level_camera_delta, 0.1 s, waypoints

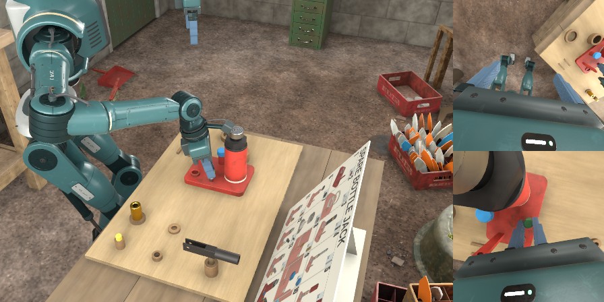R -42 764 906, 26 97 2, 9 0 -100, 18. L -104 542 1285, 0 100 0, 17 0 -99, 110. Base. Camera 828, 0 61 79, 100 0 0

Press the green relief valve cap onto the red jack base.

R500509500500500500483 B500500500
